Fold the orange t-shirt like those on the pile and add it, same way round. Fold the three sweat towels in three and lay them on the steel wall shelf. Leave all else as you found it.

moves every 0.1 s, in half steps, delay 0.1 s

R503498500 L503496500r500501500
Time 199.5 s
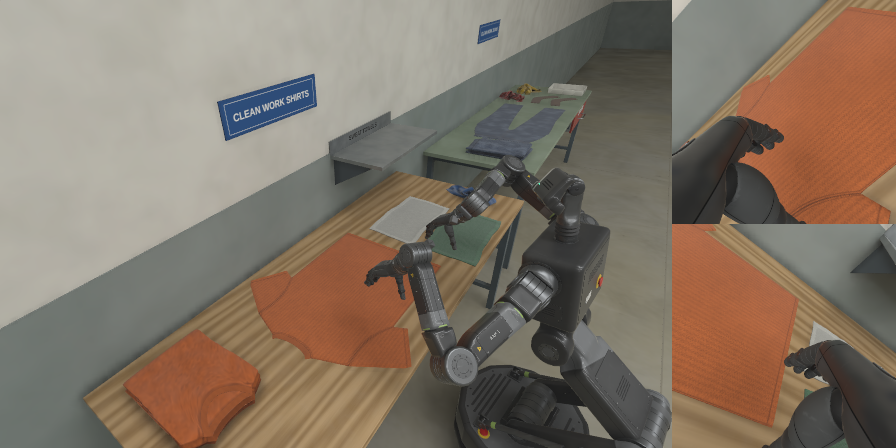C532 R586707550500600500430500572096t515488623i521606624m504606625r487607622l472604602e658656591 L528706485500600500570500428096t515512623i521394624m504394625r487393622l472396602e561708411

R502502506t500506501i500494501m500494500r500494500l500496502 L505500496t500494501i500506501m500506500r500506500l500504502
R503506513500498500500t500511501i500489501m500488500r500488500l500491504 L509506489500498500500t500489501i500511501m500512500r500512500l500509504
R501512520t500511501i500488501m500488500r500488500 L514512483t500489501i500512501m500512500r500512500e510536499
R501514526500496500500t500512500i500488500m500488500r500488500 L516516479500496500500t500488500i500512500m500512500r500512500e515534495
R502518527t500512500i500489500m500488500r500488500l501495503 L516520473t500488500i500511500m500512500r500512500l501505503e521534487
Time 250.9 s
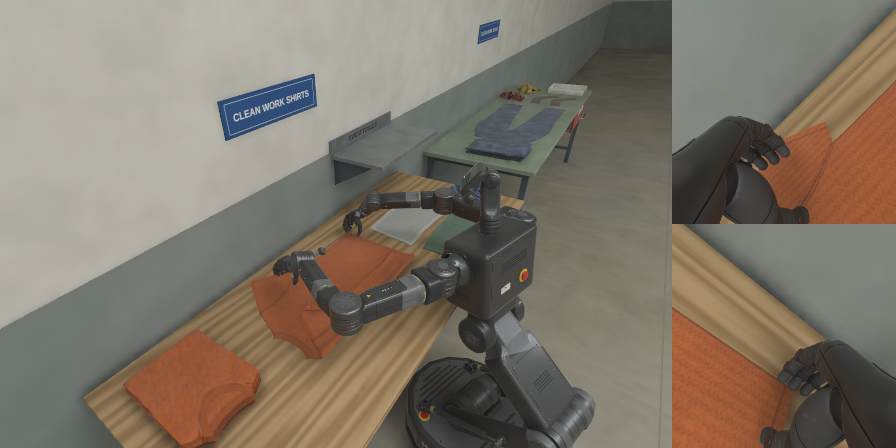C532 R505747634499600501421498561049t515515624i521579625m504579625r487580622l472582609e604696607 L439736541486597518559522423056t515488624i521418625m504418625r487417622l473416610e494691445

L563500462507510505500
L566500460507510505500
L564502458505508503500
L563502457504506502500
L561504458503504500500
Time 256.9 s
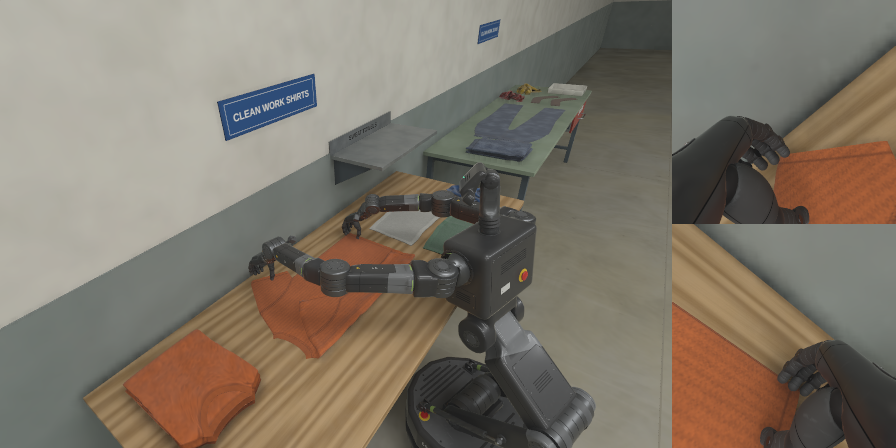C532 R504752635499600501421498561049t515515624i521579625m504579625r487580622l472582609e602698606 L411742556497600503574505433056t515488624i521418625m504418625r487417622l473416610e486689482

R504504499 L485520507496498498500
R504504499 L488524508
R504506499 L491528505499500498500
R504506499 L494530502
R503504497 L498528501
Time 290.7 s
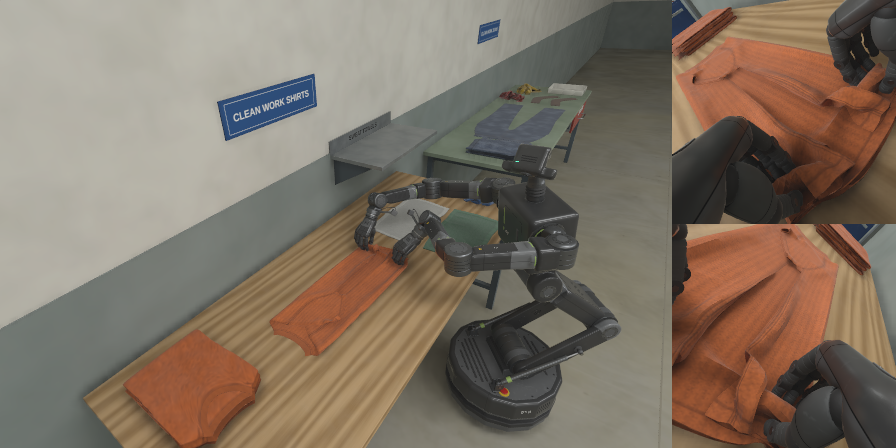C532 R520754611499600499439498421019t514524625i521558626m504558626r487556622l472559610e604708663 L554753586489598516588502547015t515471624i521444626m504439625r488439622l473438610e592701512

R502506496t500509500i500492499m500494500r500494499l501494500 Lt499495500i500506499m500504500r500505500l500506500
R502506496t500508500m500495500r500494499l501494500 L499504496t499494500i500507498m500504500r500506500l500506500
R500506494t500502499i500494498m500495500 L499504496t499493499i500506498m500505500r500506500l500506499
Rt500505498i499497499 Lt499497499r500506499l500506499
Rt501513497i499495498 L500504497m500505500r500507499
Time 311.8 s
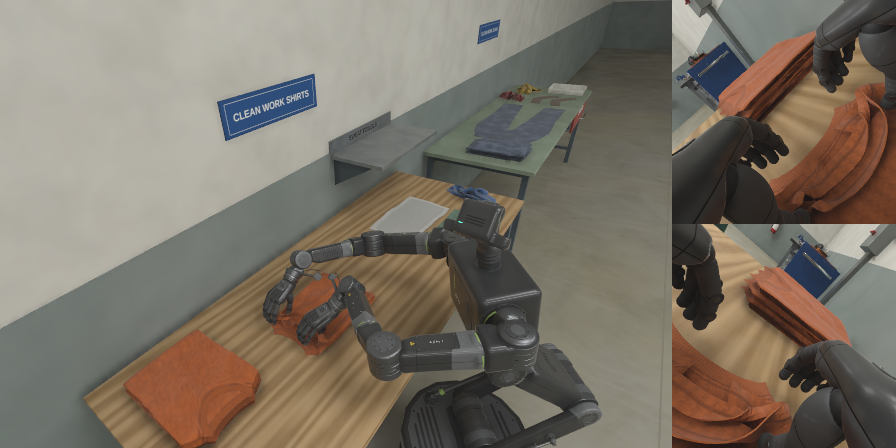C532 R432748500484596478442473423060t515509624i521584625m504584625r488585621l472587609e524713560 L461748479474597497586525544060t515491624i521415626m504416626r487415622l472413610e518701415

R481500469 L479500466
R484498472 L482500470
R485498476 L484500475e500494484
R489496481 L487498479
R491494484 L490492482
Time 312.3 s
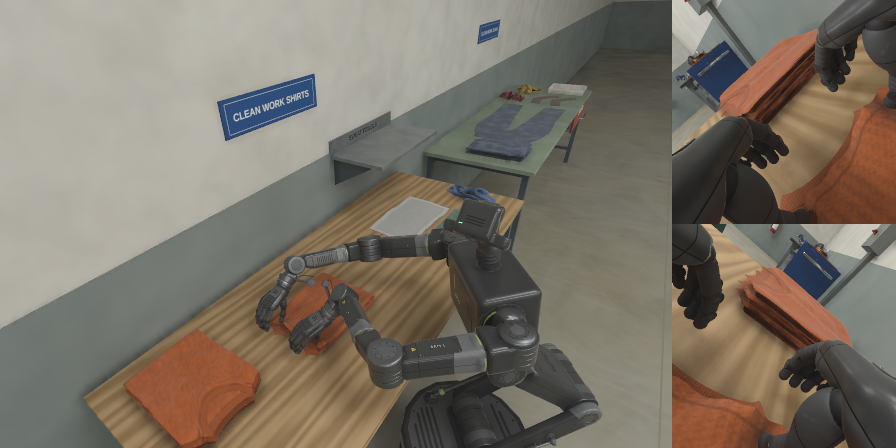C532 R427749493484596478442473423060t515509624i521584625m504584625r488585621l472587609e519713551 L455749471474597497586524544060t515491624i521415626m504416626r487415622l472413610e518701409

R494486487503500500500 L494486484
R495478488 L497478487503500500500
R497474490503500497500 L499474490504500499500
R499476493505500496500 L501474492505500496500
R502476499505500496500 L502478496505500496500
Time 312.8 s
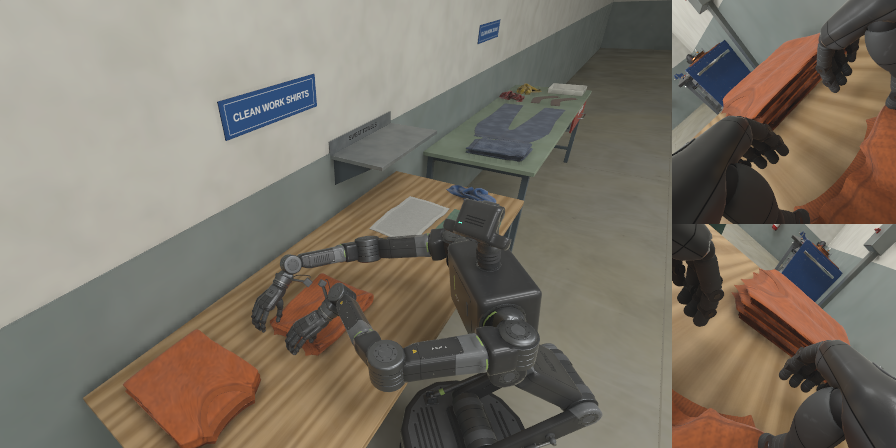C532 R425746490484597480442474423060t515509624i521584625m504584625r488585621l472587609e517710546 L453746468475597498586524544060t515491624i521415626m504416626r487415622l472413610e518699406

R504480502506500498500e495476494 L506480500506500495500
R509482508507500496500 L512482505506500495500
R510480512508500494500 L516482507509500495500
R513484515509500492500 L519486510510500494500e499490498
R513486515510500494500 L518486511509500492500e499484498
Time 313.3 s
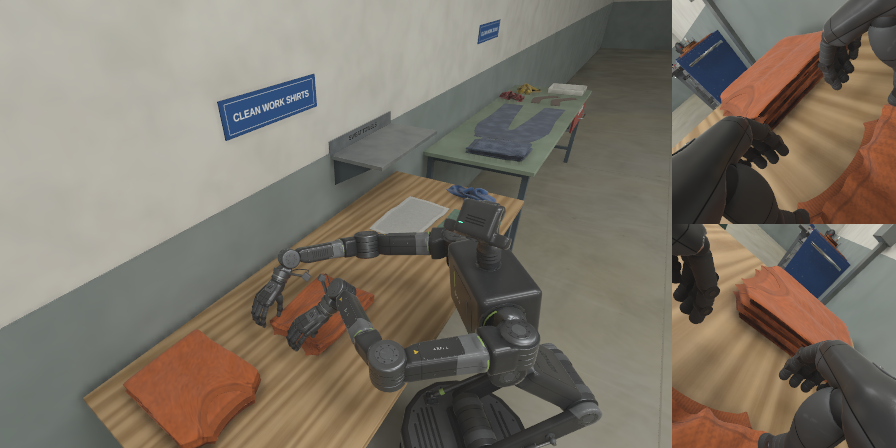C532 R426741492489598486440482422060t515509624i521584625m504584625r488585621l472587609e516704546 L456741469480598505588516546060t515491624i521415626m504416626r487415622l472413610e518697404

R513488515509500495500 L518486511508500494500e498488501
R512488514506500495500 L518490511506500495500
R508490509505500496500 L511490507
R505496503
hold
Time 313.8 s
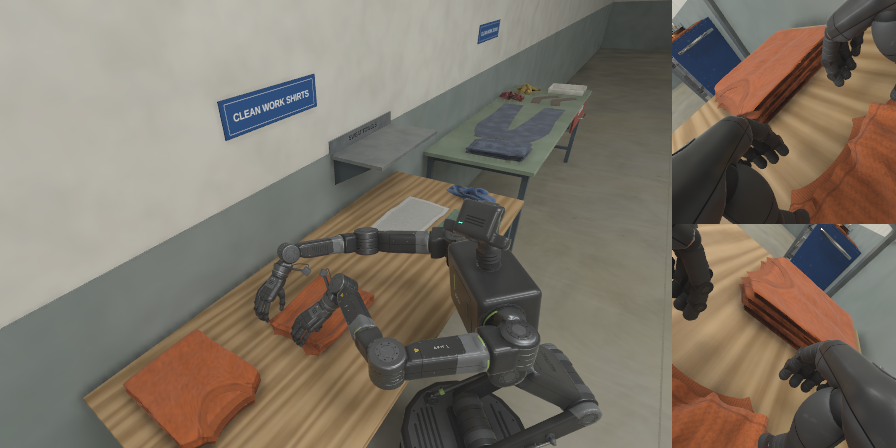C532 R428738496494599492440489421060t515509624i521584625m504584625r488585621l472587609e516701547 L459739472484598509588510546060t515491624i521415626m504416626r487415622l472413610e517695404

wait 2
R508498503502500499500t500494500i500506500m500506500r500506500l501503500 L510498502503500500500t500505501i500496500m500495500r500495500l501496499
R513498510t500492500i500507500m500508500r500508500l501505499 L515498505504500499500t500508501i500493500m500492500r500493500l500494498
R516498515503500497500t500493500 L521500509505500496500t500507500l500494498
R517498517503500497500i500503500l500504499 L522500510505500496500
R518500518506500498500 L524502513l500499500
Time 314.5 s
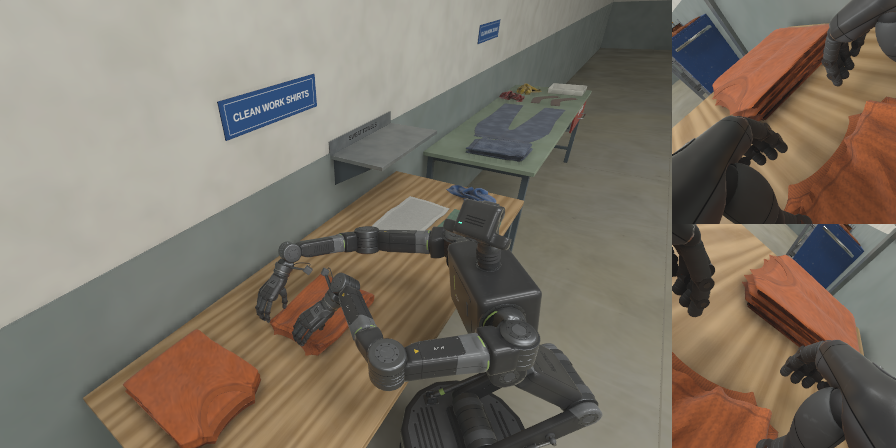C532 R430739497494600493440491421071t515504625i521590625m504590626r488591621l473591609e517701550 L461739473485598511588509546071t515497625i521410626m504410626r487410622l472409608e517695404

R521504519506500498500 L526502512505500496500
R520504520505500496500 L527504514505500496500
R520506520 L526504512505500496500
R517506517503500497500 L523508512504500499500
R516508513503500497500 L519508510504500499500
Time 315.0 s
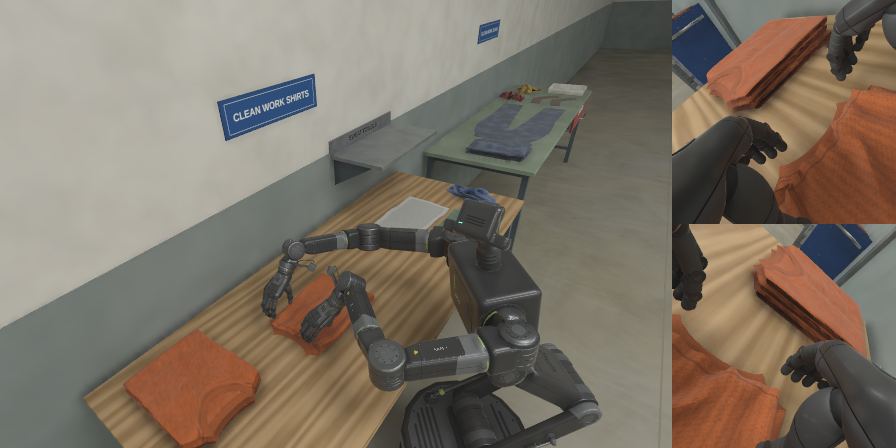C532 R434740503497600497440496420075t515502625i521592625m504592625r488593621l473592608e519702556 L468740477488598515588504547075t515498624i521408626m504408626r487408622l472407608e518697405

R511508509 L516510507503500497500l500499500
R509512508502500499500 L511512504
R505514503 L507514502e501504502
R504518499 L504516499e500504500
R503522497 L503520497e502508499
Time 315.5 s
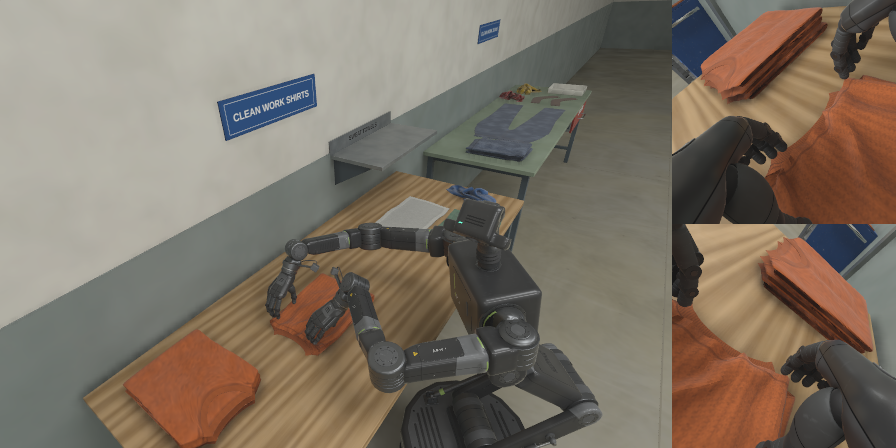C532 R437744506499600498439498420075t515502625i521592625m504592625r488593621l473592608e520703558 L471744479489598517588501547075t515498624i521408626m504408626r487408622l472407608e518700405

R502526499 L503526497
R502524499 L502526499
R504526499 L502528499
R503524497 L502524499
R502518499 L502520499
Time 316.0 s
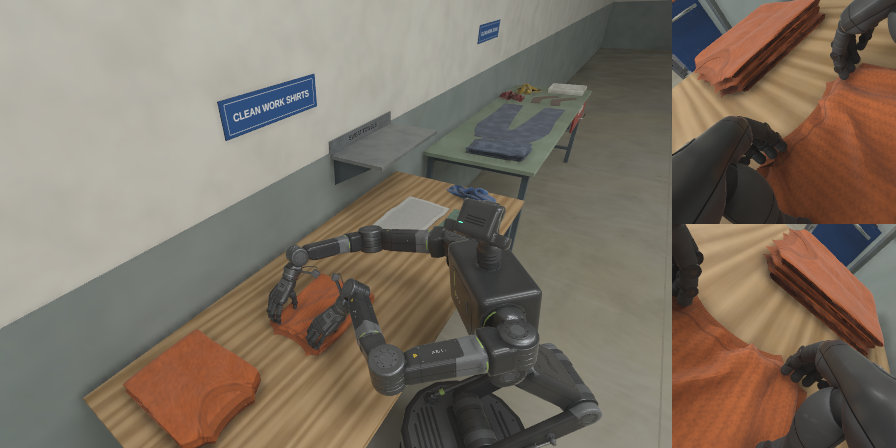C532 R437751506499600498440498420075t515502625i521592625m504592625r488593621l473592608e521707558 L471750479489598517588501547075t515498624i521408626m504408626r487408622l472407608e518703405

hold
R502504499 L502504499
Rt500501500
Lm501500500
Rt500502500m501499500 Lt500499501
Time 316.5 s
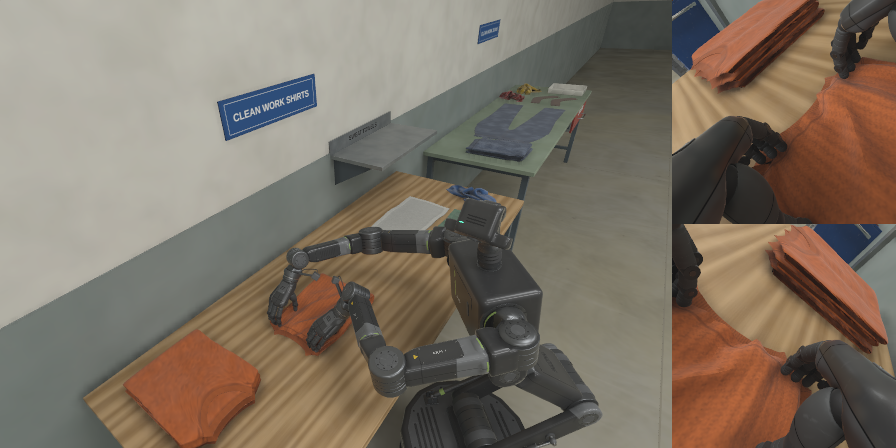C532 R437753506499600498439498421076t515501624i521592625m504592625r488593621l473592608e521708557 L471753479489598517588501547076t515499624i521408626m504408626r487408622l472407608e518704405

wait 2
Lt500501500
Rt500505500i500496500m500497500r500497500l499497501 Lt500496500i500502500m500501500r500505500l500504501
R504504499t500506500i500494500m500495500r500495500l499495501 L503504500t500491500i500504500m500503500
R506504500i500494500r500495500l500495501 L506506500t501488501i500506501m500504500
Rt500507500i500494500m500495500r500495500 L506506500t501489500i500505500m500504500r500503500l500500499
